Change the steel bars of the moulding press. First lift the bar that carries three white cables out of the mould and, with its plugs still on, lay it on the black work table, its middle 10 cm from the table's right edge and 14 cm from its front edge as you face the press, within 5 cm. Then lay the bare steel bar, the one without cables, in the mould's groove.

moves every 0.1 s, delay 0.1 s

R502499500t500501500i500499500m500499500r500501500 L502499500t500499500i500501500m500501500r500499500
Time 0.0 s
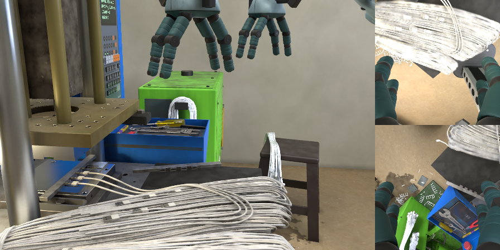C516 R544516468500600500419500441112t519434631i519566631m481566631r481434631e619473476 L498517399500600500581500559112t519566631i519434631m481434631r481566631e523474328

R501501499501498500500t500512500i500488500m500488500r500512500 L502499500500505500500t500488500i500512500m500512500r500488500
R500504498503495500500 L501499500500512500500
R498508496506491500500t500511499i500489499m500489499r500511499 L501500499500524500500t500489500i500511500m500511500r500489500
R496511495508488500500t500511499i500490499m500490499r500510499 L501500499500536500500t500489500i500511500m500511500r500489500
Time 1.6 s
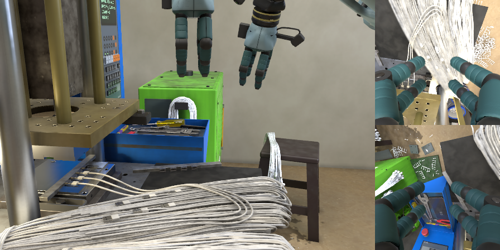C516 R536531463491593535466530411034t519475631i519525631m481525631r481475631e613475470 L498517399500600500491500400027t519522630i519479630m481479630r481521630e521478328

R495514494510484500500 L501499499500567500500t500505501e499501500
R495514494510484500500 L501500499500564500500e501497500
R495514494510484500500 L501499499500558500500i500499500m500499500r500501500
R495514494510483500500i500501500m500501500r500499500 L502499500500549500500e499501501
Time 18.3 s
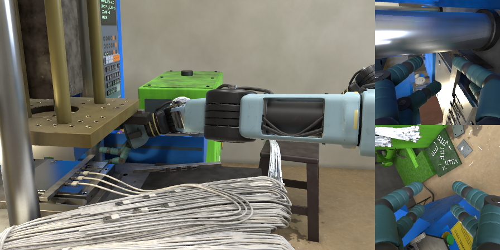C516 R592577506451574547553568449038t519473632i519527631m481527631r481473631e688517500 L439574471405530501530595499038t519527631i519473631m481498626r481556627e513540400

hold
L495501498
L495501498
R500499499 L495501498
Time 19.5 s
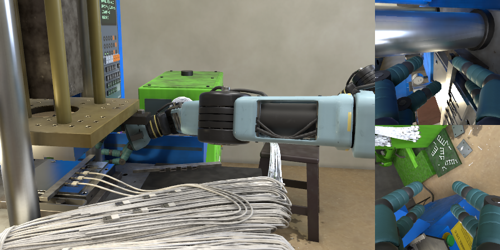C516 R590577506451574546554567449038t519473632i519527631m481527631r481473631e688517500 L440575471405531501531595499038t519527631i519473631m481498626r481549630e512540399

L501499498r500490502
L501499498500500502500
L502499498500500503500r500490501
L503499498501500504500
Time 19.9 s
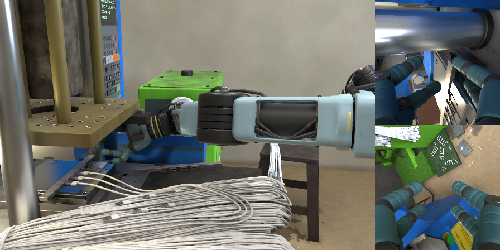C516 R590577506451574546554567449038t519473632i519527631m481527631r481473631e688517500 L441575471405530501530595499038t519527631i519473631m481498626r481547632e512540398

L504499498501501505500r500491501
L505499498501501505500r500493501
L506499498500501505500
hold
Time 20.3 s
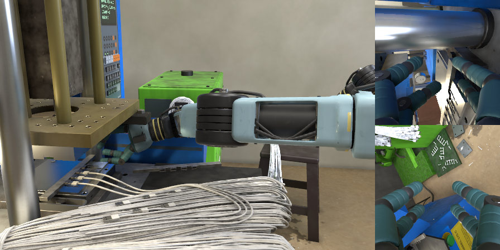C516 R590577506451574546554567449038t519473632i519527631m481527631r481473631e688517500 L442575470403526502526597500038t519527631i519473631m481498626r481538633e512540397

hold
hold
hold
L501499499r500502499
Lr500504498
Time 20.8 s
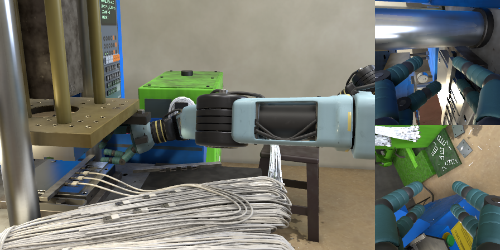C516 R590577506451574546554567449038t519473632i519527631m481527631r481473631e688517500 L443575470403523502523597499038t519527631i519473631m481498626r481536633e512540397

Lr500504498
Lr500503499
hold
Lr500501500
Lr500501500
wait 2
L498500499500500499500
L495501500500500498500
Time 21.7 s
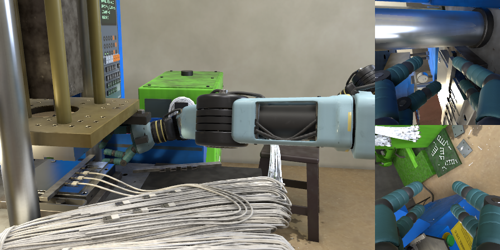C516 R590577506451574546554567449038t519473632i519527631m481527631r481473631e688517500 L443575470403523502523597499038t519527631i519473631m481498626r481541631e512540397

L490501500
L488501500
L488501500500500499500
L490500499
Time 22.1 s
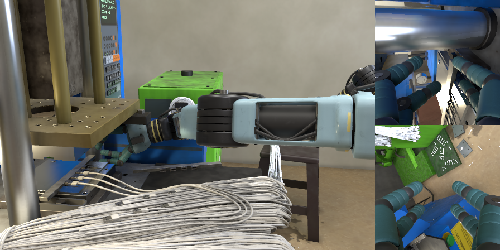C516 R590577506451574546554567449038t519473632i519527631m481527631r481473631e688517500 L440575470403524502524597499038t519527631i519473631m481498626r481541631e512541398

hold
hold
hold
hold
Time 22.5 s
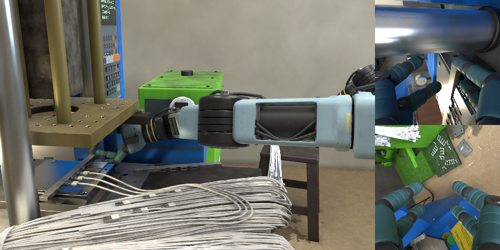C516 R590577506451574546554567449038t519473632i519527631m481527631r481473631e688517500 L437576470403525502525597499038t519527631i519473631m481498626r481541631e513541399

L499500500
L498500500
L496501500
L494500499
L492500499r500501500
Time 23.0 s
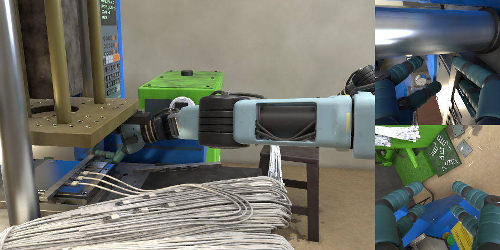C516 R590577506451574546554567449038t519473632i519527631m481527631r481473631e688517500 L436576471403525502525597499038t519527631i519473631m481498626r481541631e513542399

L491500499r500502500
L491500500r500503500
L491501499r500503500
L492502499501500501500
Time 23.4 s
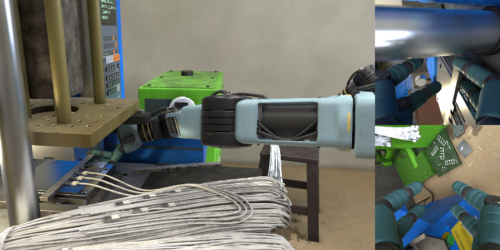C516 R591577506451574546553567449038t519473632i519527631m481527631r481473631e688517500 L434576471403526502526597499038t519527631i519473631m481498626r481542631e514542400

Lr500501501
hold
Lr500503501
Lr500504500
Lr500494500
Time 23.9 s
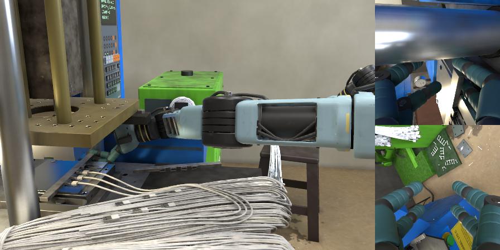C516 R590577506451574546554567449038t519473632i519527631m481527631r481473631e688517500 L432576471403526502526597500038t519527631i519473631m481498626r481540632e514542401

Lr500486500
hold
Lr500489499
Lr500491499
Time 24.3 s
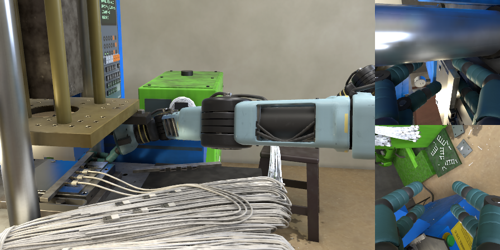C516 R590577506452574546554567449038t519473632i519527631m481527631r481473631e688517500 L432577471403526502526597500038t519527631i519473631m481498626r481532632e514543401

Lr500491499
Lr500491499
Lr500491499
Lr500491498
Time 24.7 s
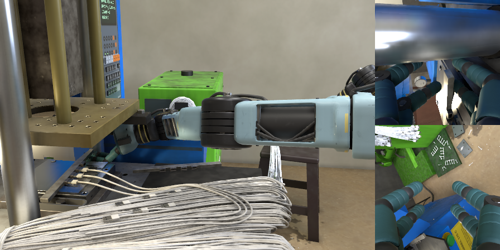C516 R590577506451574546554567449038t519473632i519527631m481527631r481473631e688517500 L432576471403525502525597500038t519527631i519473631m481498626r481526632e514542401

Lr500491498
Lr500491498
Lr500491498
Lr500491498
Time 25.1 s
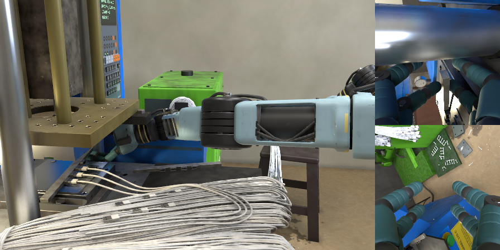C516 R590577506451574546554567449038t519473632i519527631m481527631r481473631e688517500 L432576471403525502525597500038t519527631i519473631m481498627r481521631e514542401

Lm500501500r500491498
Lr500491497
Lm500503499r500490497
Lr500490497
L502498499r500489497
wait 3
L504498499
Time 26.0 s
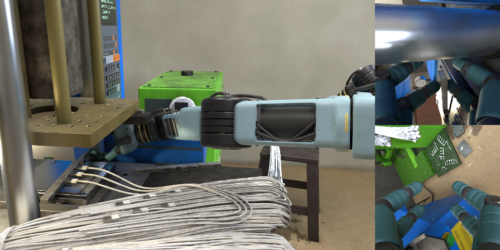C516 R590577506451574546554567449038t519473632i519527631m481527631r481473631e688517500 L432576471403525502525597500038t519527631i519473631m481497627r481518631e514542401

L508497499
L513496499500501501500
L516496500500502501500e496494493
L518497502500504501500e495494492
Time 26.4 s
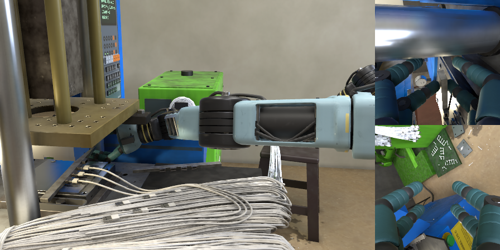C516 R590577506451574546554567449038t519473632i519527631m481527631r481473631e688517500 L436576471403525503525597500038t519527631i519473631m481497627r481518631e513541399

L519497504500507500500e494492488
L520499506500510499500
L520499507500512498500
L521501508500514497500
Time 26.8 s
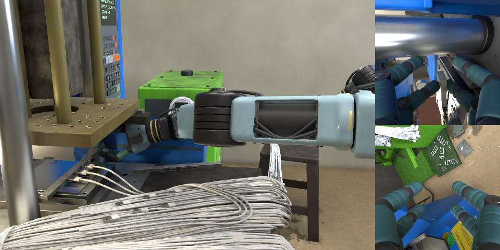C516 R590577506451574546554567449038t519473632i519527631m481527631r481473631e688517500 L441575472404525511525597498038t519527631i519473631m481496628r481517631e511539395

L521503508500515496500
L520505506499515495500
L518507505499515494500
L513508503498513494500
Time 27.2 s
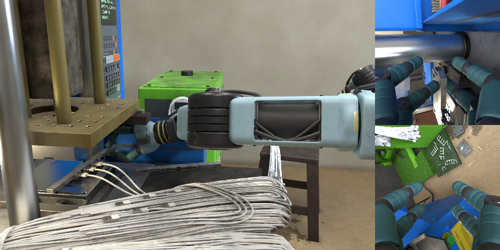C516 R590577506451574546554567449038t519473632i519527631m481527631r481473631e688517500 L448577475408530527529596493038t519527631i519473631m481496628r481517631e508538388

L508508501498511495500
L504507500497507496500
L502506500498505497500
L501504500498503498500
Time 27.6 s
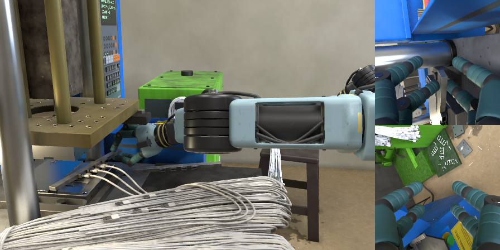C516 R590577506451574546554567449038t519473632i519527631m481527631r481473631e688517500 L451580476415536538533593486038t519527631i519473631m481496628r481517631e506538383

hold
L501500499
Lr500489496
hold
Lt500496500i500504500m500491502r500507500
Lm500492501r500508500
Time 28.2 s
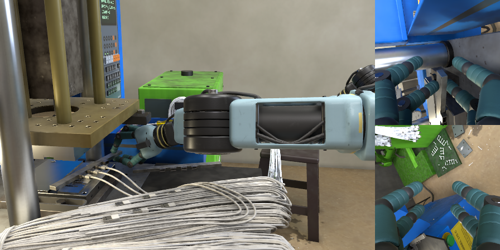C516 R590577506451574546554567449038t519473632i519527631m481527631r481473631e688517500 L451581476415537538534593484038t519527631i519473631m481496628r481516631e506538382

Li500504500m500493499r500508499
Lm500491501r500506500
Lt500499500m500488502r500501500
Lr500499500
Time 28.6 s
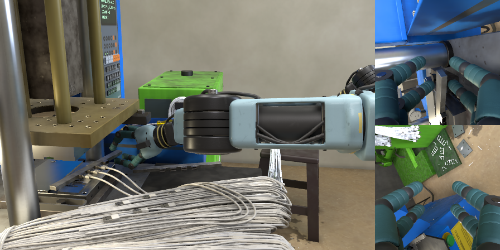C516 R590577506451574546554567449038t519473632i519527631m481527631r481473631e688517500 L451581476415537538534593484030t519523631i519477631m481487628r481524631e506538382

Lm500494502r500498500
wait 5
L500500499
hold
hold
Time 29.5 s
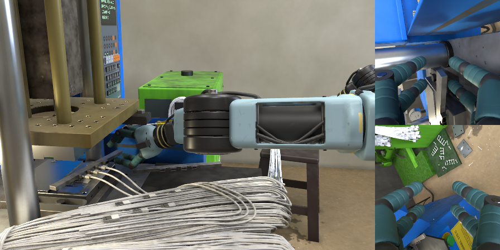C516 R590577506451574546554567449038t519473632i519527631m481527631r481473631e688517500 L451581476415537538534593484029t519522631i519477631m481477631r481523631e506538382

hold
L501501499499499498500
L501503499499499496500
L500503495498499495500
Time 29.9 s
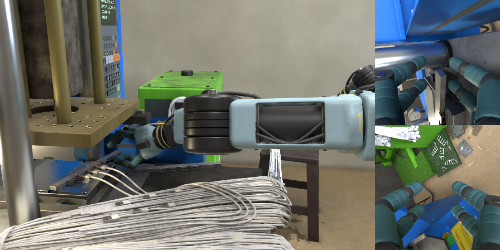C516 R590577506451574546554567449038t519473632i519527631m481527631r481473631e688517500 L451582476416538538535592484029t519522631i519477631m481477631r481523631e506538382

L497502491498499495500
L495500487
L494500487499498497500
L495500488e499495493
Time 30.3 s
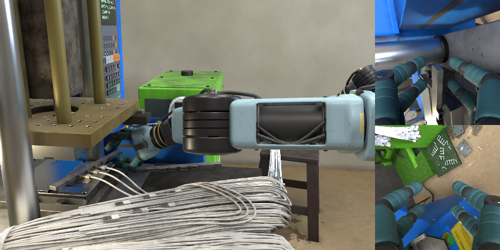C516 R590577506451574546554567449038t519473632i519527631m481527631r481473631e688517500 L450583473417543536540590483029t519522631i519477631m481477631r481523631e506537381

L496500490
hold
hold
Lr500500501
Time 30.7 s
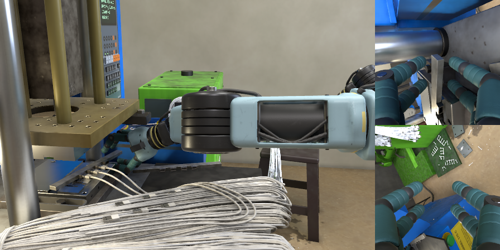C516 R590577506451574546554567449038t519473632i519527631m481527631r481473631e688517500 L449583471418545535541589483029t519522631i519477631m481477631r481522631e505536379

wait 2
L500499499t500496500i500505500m500505500r500495500
L501498499500500500500r500494500
Lt500496500i500505500m500505500r500494500
Lt500496500i500505500m500505500r500494500
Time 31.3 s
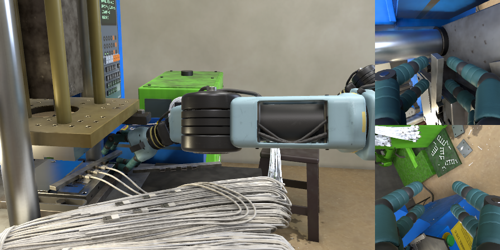C516 R590577506451574546554567449038t519473632i519527631m481527631r481473631e688517500 L448583470418545534542589483021t519519631i519481631m481481631r481518631e505536378

Lt500496500i500505500m500505500r500494500
Lt500496500i500505500m500505500r500494500
Lt500496500i500505500m500506500r500494500
L501500499t500496501i500501500m500501500r500494500
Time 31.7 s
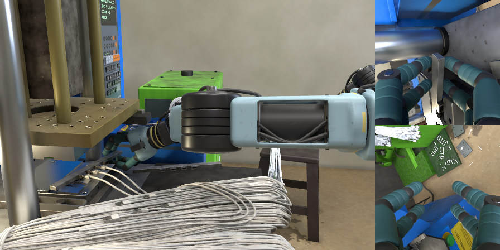C516 R590577506451574546554567449038t519473632i519527631m481527631r481473631e688517500 L449583470418545534541589483012t519514631i519486632m481485632r481512632e505536378

Lt500496500i500500499m500500499r500499499
Lt500495500
Lt500494500
Lt500495498i500510497m500510497r500489496
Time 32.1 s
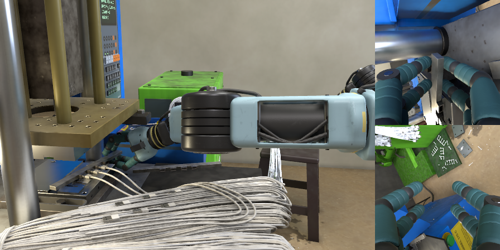C516 R590577506451574546554567449038t519473632i519527631m481527631r481473631e688517500 L449583470418545535541589483009t519510632i519485631m481484631r481511631e505536378

Lt500486492i500525488m500526488r500475487
Lt500478485i500537477m500537477r500465476
Lt500477484i500538473m500539473r500464473
Lt500478486i500538474r500466475
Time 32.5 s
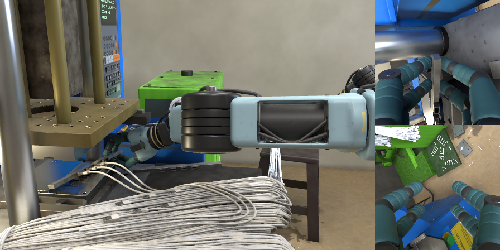C516 R590577506451574546554567449038t519473632i519527631m481527631r481473631e688517500 L449583470418545535541589483003t519506629i519487631m481487631r481506630e505536378

Lt500479488r500467476
Lt500480488
L501498500500500500500
L502496500499500502500
L504493500497501504500
L506490500496501506500
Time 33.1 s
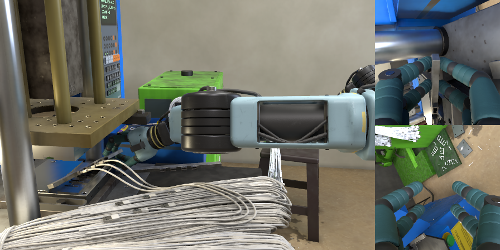C516 R590577506451574546554567449038t519473632i519527631m481527631r481473631e688517500 L449583470417545534541589482002t518506629i519488631m481487631r481505629e505536378

L507489500495501507500
L506490500495501507500i500537474r500465474
L504492500496501505500
L503495499
